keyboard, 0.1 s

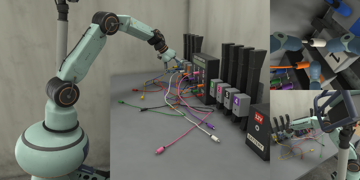R 252 335 1286, 59 81 6, 80 -59 8, 38, tips 0 -29 133, 22 14 132, -23 13 132. Base. Camera 447, -2 33 94, 100 6 0

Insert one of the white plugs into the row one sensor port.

> a1 r6 s1 x4 thumb 0 4 -1 index -1 -1 0
